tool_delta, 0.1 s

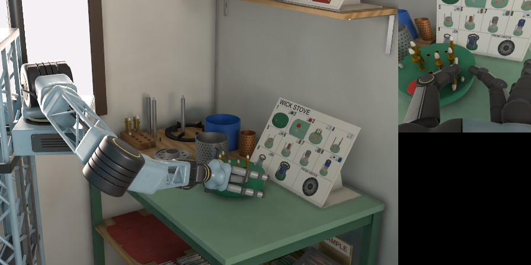R 142 835 1850, 68 33 66, 70 1 -72, 18, tips 0 -22 176, 30 125 156, 0 19 178, -30 125 157. Base. Camera 1717, 0 34 94, 100 -1 0

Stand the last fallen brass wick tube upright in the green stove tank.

R498500493500500500501t500500500i500501500m500499500r500501500 B500500500
